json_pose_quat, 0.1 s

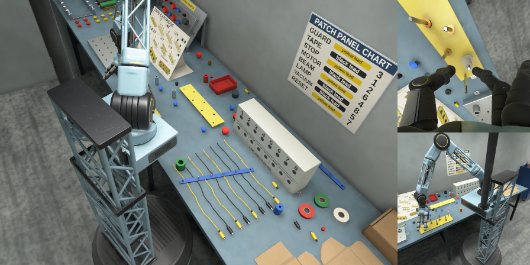R 370 519 113, 1 0 -100, -69 72 0, 38, tips 0 -31 175, 30 123 158, 0 30 178, -30 124 158. Base. Camera -343 -671 1228, 49 43 -76, 71 -70 6
{"arm": {"position": [0.370, 0.519, 0.113], "rotation": [0.005, -0.372, 0.928, 0.000], "gripper": 0.038, "thumb": [0.000, -0.031, 0.175], "index": [0.030, 0.123, 0.158], "middle": [0.000, 0.030, 0.178], "ring": [-0.030, 0.124, 0.158]}, "base": [0.000, 0.000, 0.000]}

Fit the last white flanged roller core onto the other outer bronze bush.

{"arm": {"position": [0.397, 0.474, 0.134], "rotation": [0.009, -0.267, 0.964, 0.001], "thumb": [0.000, -0.032, 0.176], "index": [0.030, 0.126, 0.156], "ring": [-0.030, 0.125, 0.157]}}
